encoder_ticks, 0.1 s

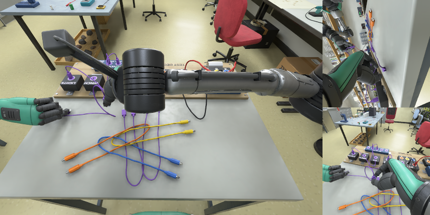R joints 90 21 -80 126 40 -83 118, 412 134 133, 5 56 -83, 100 -8 0, 0, tips 15 36 125, 16 54 126, 7 45 63, -10 43 56, -22 42 51. L joints 57 97 -71 106 -15 50 11, 461 331 30, 76 -35 -55, 40 92 -4, 11, tips 16 -29 124, 15 -65 125, 6 -44 74, -10 -40 66, -21 -39 60. Torso joints 198. Base. Head 0 40. Camera 162 0 400, 64 0 -77, 0 -100 0
3069,2291,1141,3477,2500,1100,3386,0,15,36,125,16,54,126,7,45,63,-10,43,56,-22,42,51,2696,3149,1241,3250,1878,2622,2177,11,16,-29,124,15,-65,125,6,-44,74,-10,-40,66,-21,-39,60,198,0,0,2048,2048,2502

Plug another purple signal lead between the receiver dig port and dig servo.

3068,2291,1141,3478,2500,1100,3386,0,17,53,119,19,37,119,7,45,63,-10,43,56,-21,41,52,2703,3082,1271,3155,1819,2770,2170,11,16,-28,124,15,-65,125,6,-43,74,-10,-40,66,-21,-39,60,199,0,0,2048,2050,2501
